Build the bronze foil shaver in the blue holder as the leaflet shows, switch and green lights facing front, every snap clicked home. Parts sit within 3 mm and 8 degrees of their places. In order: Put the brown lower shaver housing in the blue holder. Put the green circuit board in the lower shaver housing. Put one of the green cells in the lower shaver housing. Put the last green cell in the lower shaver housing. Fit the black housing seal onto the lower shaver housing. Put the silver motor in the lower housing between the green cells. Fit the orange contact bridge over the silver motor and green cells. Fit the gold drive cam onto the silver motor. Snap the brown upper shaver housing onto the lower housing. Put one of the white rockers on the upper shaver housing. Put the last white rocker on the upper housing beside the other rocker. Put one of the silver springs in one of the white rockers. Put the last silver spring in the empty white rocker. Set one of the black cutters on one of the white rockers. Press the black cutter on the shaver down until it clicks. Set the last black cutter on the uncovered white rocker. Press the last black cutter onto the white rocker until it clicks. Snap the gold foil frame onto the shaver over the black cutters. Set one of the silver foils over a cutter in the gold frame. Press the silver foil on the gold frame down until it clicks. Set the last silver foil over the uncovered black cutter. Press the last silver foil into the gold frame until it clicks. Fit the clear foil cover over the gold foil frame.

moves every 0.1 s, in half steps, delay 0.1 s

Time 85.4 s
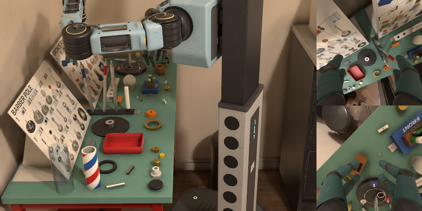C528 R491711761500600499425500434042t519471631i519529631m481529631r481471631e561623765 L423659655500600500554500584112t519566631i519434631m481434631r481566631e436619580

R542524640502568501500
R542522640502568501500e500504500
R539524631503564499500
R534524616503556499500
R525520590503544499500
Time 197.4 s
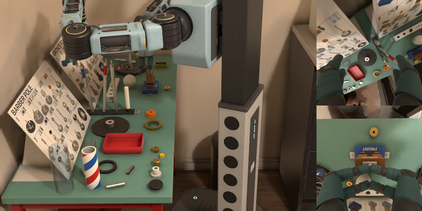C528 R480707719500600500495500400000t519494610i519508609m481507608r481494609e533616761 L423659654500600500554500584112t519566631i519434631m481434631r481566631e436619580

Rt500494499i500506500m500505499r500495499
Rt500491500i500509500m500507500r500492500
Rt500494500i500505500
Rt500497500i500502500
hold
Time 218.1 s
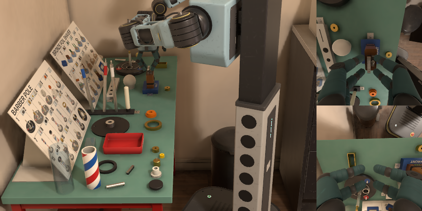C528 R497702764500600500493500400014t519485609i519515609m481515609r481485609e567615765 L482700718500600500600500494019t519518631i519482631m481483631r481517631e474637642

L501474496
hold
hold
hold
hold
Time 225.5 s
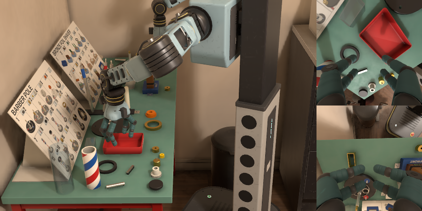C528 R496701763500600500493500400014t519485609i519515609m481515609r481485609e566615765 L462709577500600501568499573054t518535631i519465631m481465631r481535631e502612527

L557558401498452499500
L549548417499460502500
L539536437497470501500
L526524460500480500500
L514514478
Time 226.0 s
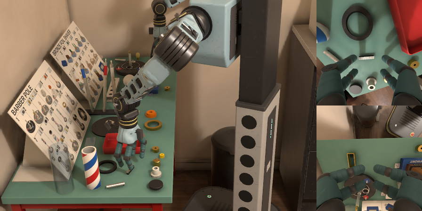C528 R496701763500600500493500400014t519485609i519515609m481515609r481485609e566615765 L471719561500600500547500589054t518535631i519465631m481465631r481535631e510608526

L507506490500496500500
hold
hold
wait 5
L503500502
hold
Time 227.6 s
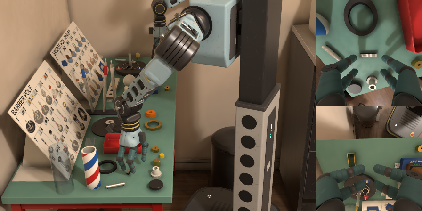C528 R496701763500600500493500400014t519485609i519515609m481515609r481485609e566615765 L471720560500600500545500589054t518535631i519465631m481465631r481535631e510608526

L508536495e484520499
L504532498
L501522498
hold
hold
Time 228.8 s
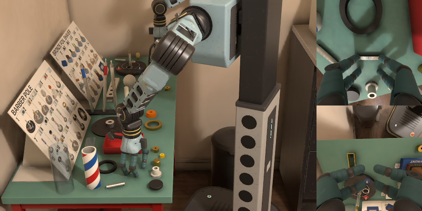C528 R497702763500600500493500400014t519485609i519515609m481515609r481485609e566615765 L472725560500600500542500591041t518527632i519471632m481476631r481524631e507611526

hold
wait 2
L503494499
L503484499
L501474498
L502466501
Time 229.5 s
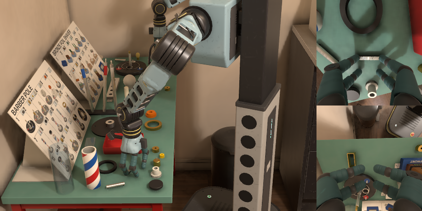C528 R496701763500600500493500400014t519485609i519515609m481515609r481485609e566615765 L472724560500600500542500591041t518528631i519471631m481475630r481525630e508610526

L500470500
L502480501
hold
hold
hold
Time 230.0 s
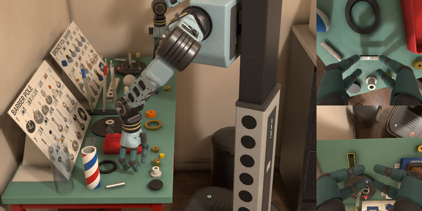C528 R496701763500600500493500400014t519485609i519515609m481515609r481485609e566615765 L472720560500600500542500591041t518528631i519471631m481475630r481525630e511608526

L501482498
L501468498
L501458498
L502462501
L502474501
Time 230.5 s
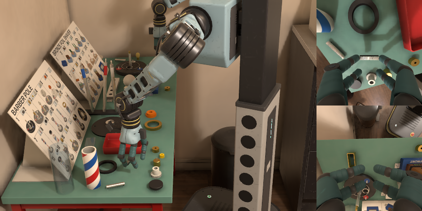C528 R496701763500600500493500400014t519485609i519515609m481515609r481485609e566615765 L472715560500600500542500591041t518528631i519471631m481475630r481525630e514606526

L502486501
hold
hold
hold
B501500500
B508500499
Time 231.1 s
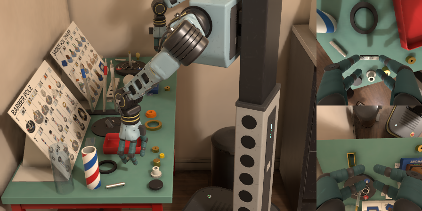C528 R496701763500600500493500400014t519485609i519515609m481515609r481485609e566615765 L472713560500600500542500591041t518528631i519471631m481475630r481525630e515605526

B521500498
B535500497
B545501497
B549501496
B547500496
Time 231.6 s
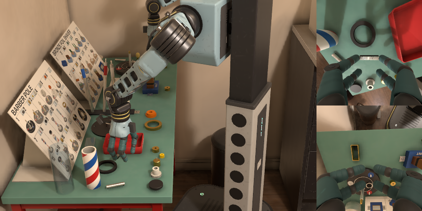C528 R487701769500600500492500400014t519485609i519515609m481515609r481485609e556615771 L461713566500600500542500591041t518528631i519471631m481475630r481525630e503605532

B538500497
B525500498
B511500499
hold
hold
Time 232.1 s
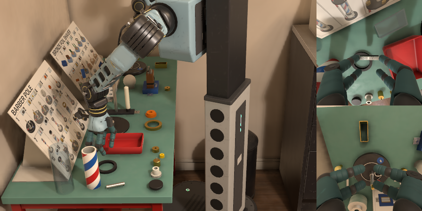C528 R472702779500600500491500400014t519485609i519515609m481515609r481485609e543615779 L444713576500600500543500590041t518528631i519471631m481475630r481525630e488604541

hold
hold
hold
hold
hold
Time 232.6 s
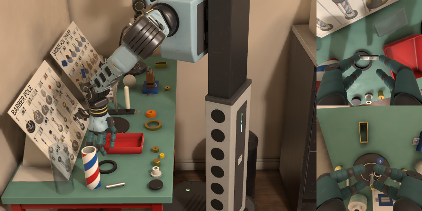C528 R473702778500600500491500400014t519485609i519515609m481515609r481485609e543615779 L445713575500600500543500590041t518528631i519471631m481475630r481525630e488605541

hold
hold
hold
L494488520500510500500
L486474543500520500500
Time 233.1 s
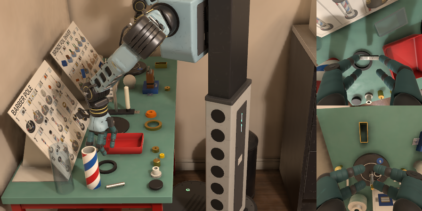C528 R473702778500600500491500400014t519485609i519515609m481515609r481485609e543615779 L445713575500600500543500590041t518528631i519471631m481475630r481525630e488605541

L474454576500536500500
L466442600500548500500
L461432615500556500500
L458430623500558500500
L458428626502560501500
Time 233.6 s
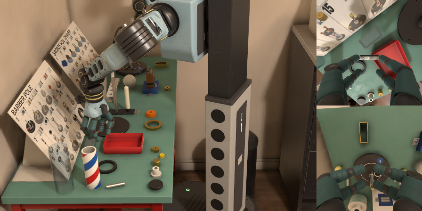C528 R473702778500600500491500400014t519485609i519515609m481515609r481485609e543615779 L439704592501600500566500575041t518528631i519471631m481475630r481525630e478609541

L460426627502560501500
L466426628502562501500
L472426630500562500500
L481426631500566500500
L490426632500568500500
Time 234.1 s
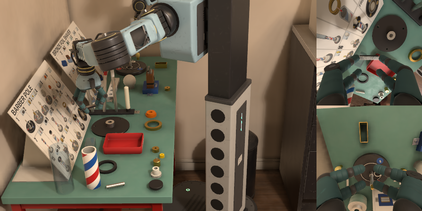C528 R473701778500600500491500400014t519485609i519515609m481515609r481485609e543615779 L432689617500600500591500542041t518528631i519471631m481475630r481525630e457619549

L496426634502568501500
L501426634502570501500e388530609
L503426634500570500500e395516617
L508426634500570500500
L516426632500570500500
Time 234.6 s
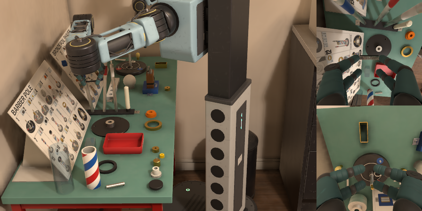C528 R473701778500600500491500400014t519485609i519515609m481515609r481485609e543615779 L431675643500600500600500496041t518528631i519471631m481475630r481525630e435624570

L526430632502570501500
L539442631502574501500
L553458630503576499500
L563480630503578499500
L570498630502576501500e485496643
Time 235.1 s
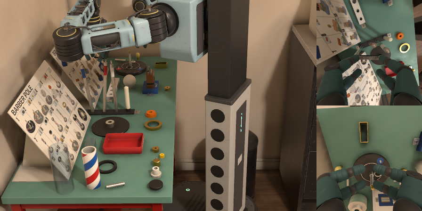C528 R473702778500600500491500400014t519485609i519515609m481515609r481485609e543615779 L436663669500600499586499449041t518528631i519471631m481475630r481525630e424624598

L577526620502572501500
L581550610502566501500
L585570596503562499500
L591580588503560499500
L592584582503558499500
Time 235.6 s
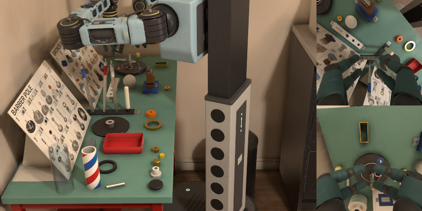C528 R473702779500600500491500400014t519485609i519515609m481515609r481485609e544616779 L450669691500600499556499417041t518528631i519471631m481475630r481525630e425625620

L593586580503556499500
L593586580503556499500
L593584580503554499500
L587578576503552499500e558530586
L578570568503546499500e558522576
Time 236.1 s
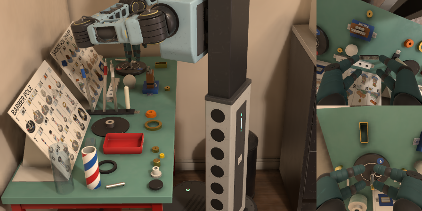C528 R473702778500600500491500400014t519485609i519515609m481515609r481485609e543615779 L470687709500600498517498401041t518528631i519471631m481475630r481525630e435634644

L561556552503536499500
L545542537503526499500
L526526519504516501500
hold
hold
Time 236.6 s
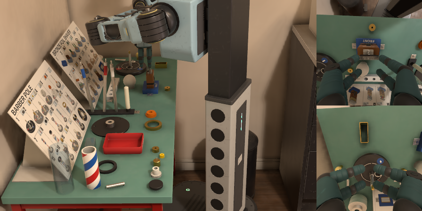C528 R473702778500600500491500400014t519485609i519515609m481515609r481485609e543615779 L480696718499600499496499400041t518528631i519471631m481475630r481525630e443636652

hold
L501500498501500498500
hold
hold
hold
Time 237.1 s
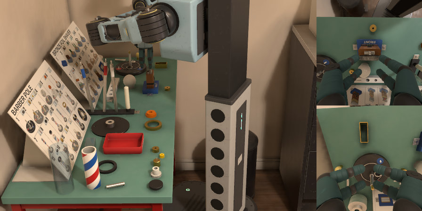C528 R473702778500600500491500400014t519485609i519515609m481515609r481485609e543615779 L480697719500600500495500400041t518528631i519471631m481475630r481525630e442636652

hold
hold
L501498496
L499498494
hold
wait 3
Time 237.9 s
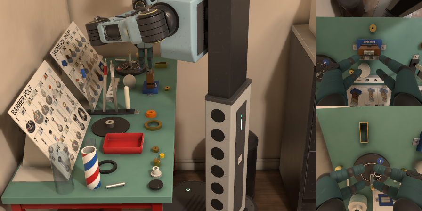C528 R473702778500600500491500400014t519485609i519515609m481515609r481485609e543615779 L480697718500600500495500400041t518528631i519471631m481475630r481525630e442636652

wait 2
L502510497
L502520497500502500500
L502524497
L501518498
L501512498
L501510498
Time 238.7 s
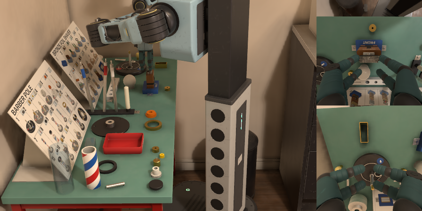C528 R473702778500600500491500400014t519485609i519515609m481515609r481485609e543615779 L480700718500600500494500400041t518528631i519471631m481475630r481525630e443638652

hold
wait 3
Lt500499500i500502500
Lt500501500i500501500
Lt500502500i500498500m500498500r500502500
Lt500504500i500496500m500495500r500505500
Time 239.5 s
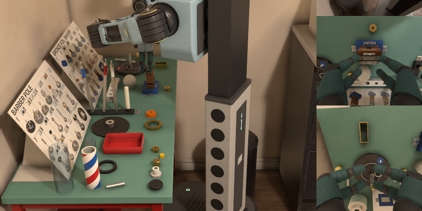C528 R473702778500600500491500400014t519485609i519515609m481515609r481485609e543615779 L480701718500600500494500400043t518529631i519471631m481474630r481525630e443638652

Lt500507500i500493500m500492500r500509500
Lt500505500i500495500m500492501
Lr500506501
hold
hold
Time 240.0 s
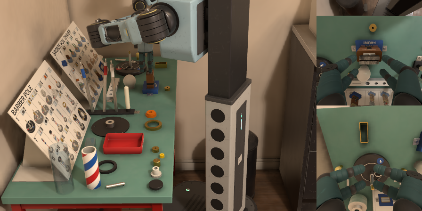C528 R473702778500600500491500400014t519485609i519515609m481515609r481485609e543615779 L480701718500600500494500400054t518535631i519465631m481466631r481535631e443638652

Lr500501500
L501494498
L502484497
L502476497
L501474496
L499478497
hold
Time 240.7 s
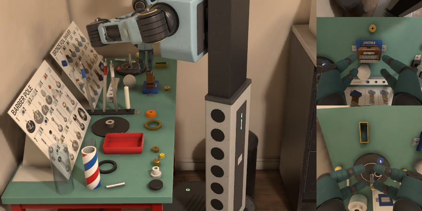C528 R473702778500600500491500400014t519485609i519515609m481515609r481485609e543615779 L480698718500600500494500400054t518535631i519465631m481466631r481535631e442637652

hold
hold
L501498498
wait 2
Lt500488500i500512500m500512500r500488500
hold
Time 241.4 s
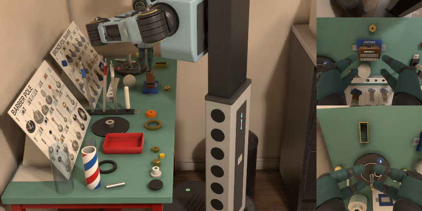C528 R473702778500600500491500400014t519485609i519515609m481515609r481485609e543615779 L480697718500600500494500400054t518535631i519465631m481466631r481535631e442637652

Lt500488500i500512500m500512500r500488500
Lt500497499i500505499m500506499r500494499
Lt500486496i500521493m500521493r500479493
Lt500497499i500506498m500506498r500494498
Lt500486495i500521492m500521491r500479492
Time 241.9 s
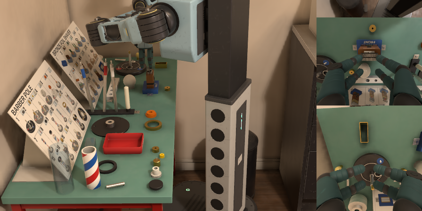C528 R473702778500600500491500400014t519485609i519515609m481515609r481485609e543615779 L480697718500600500494500400016t518517629i519485629m481486629r481515629e442637652

Lt500504502i500495503m500495503r500505503
Li500493504m500492504r500508504
Lm500488505
hold
Lt500500501
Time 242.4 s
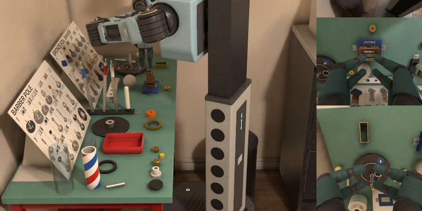C528 R473702778500600500491500400014t519485609i519515609m481515609r481485609e543615779 L480697718500600500494500400019t518519630i519484631m481484631r481517631e442637652

Lr500501500
Li500499500
hold
L499506497
L499514497
L499520497
L499522497
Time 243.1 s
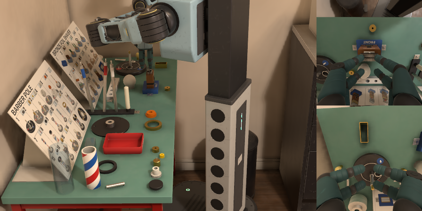C528 R473702778500600500491500400014t519485609i519515609m481515609r481485609e543615779 L480699718500600500494500400022t518519631i519481631m481481631r481519631e443638652

L501520498
L499522497
L499522497
L500500500500500500500
hold
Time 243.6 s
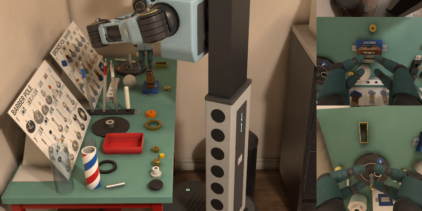C528 R473701778500600500491500400014t519485609i519515609m481515609r481485609e543615779 L480699718501600500494500400022t518519631i519481630m481481631r481519631e443638652

Lt501501500
hold
Li500499501
hold
Lt500499500
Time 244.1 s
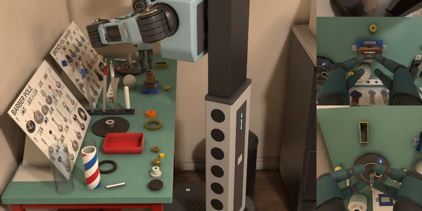C528 R473702778500600500491500400014t519485609i519515609m481515609r481485609e543615779 L480699719501600500494500400022t519519631i519482631m481481631r481519631e443638652

hold
L501506496
L501510496
L501514496
L501516498i500499501
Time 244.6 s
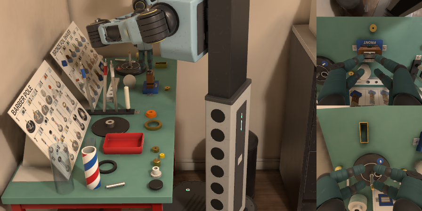C528 R473701778500600500491500400014t519485609i519515609m481515609r481485609e543615779 L480699719501600500494500400021t519519631i519481631m481481631r481519631e443638652

L501518498t500500501
L501520498i500499501
Lt499500501
Li500498501
hold
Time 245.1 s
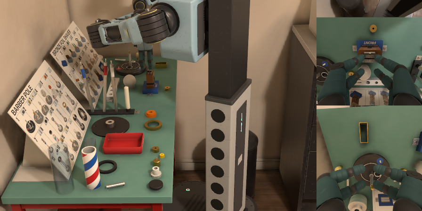C528 R473701778500600500491500400014t519485609i519515609m481515609r481485609e543615779 L480699719502600500494500400021t518519631i519482631m481481631r481519631e443638652

hold
hold
hold
Lt501501501
hold
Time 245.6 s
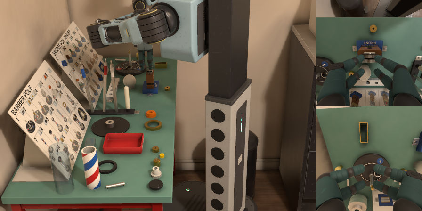C528 R473701778500600500491500400014t519485609i519515609m481515609r481485609e543615779 L480699719502600500494500400021t518519631i519482630m481481631r481519631e443639652

L500500500500500500500i500497502
hold
hold
Lt500501501i500496502
L502502497
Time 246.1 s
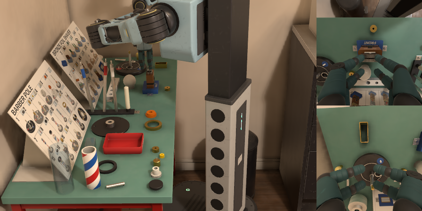C528 R473702778500600500491500400014t519485609i519515609m481515609r481485609e543615779 L480699719503600500494500400022t519520632i519481631m481481631r481519631e443638652

Li500496501
Li500498500
Rt500499502i500501502m500501502r500498502
Rt500489512i500510512m500511512r500489512
Rt500473521i500529522m500529522r500471522
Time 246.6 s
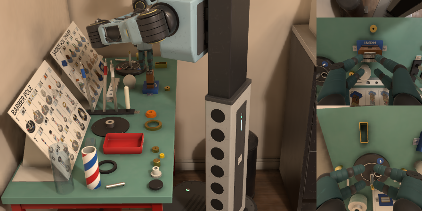C528 R473701778500600500491500400019t519482613i519517613m481517612r481483612e543615779 L480699719502600500494500400025t519520632i519479632m481481631r481519631e443638652

Rt500457519i500541520m500541520r500459520 Lt500500499i500500499
Rt500463510i500537512m500537512r500463512
Ri500527502m500527502r500473502 Li500501499
Rt500490499
Rm500507499 Li500501500
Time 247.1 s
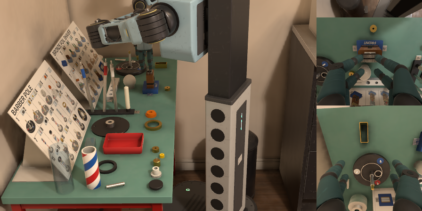C528 R473702778500600500491500400111t519436632i519563632m481563632r481437632e543615779 L480699719502600500494500400024t519520631i519480631m481481631r481519631e443638652

Lt500499500i500501500
R508504498t500510500i500490500m500489500r500510500 L499492497
R526516500t500512500i500489500r500512500e522514503 L501470496
R551534502t500510499i500490499m500489499e543526504 L496458476
R579550504500502500500t500510499i500491499m500490499r500510499 L489464440
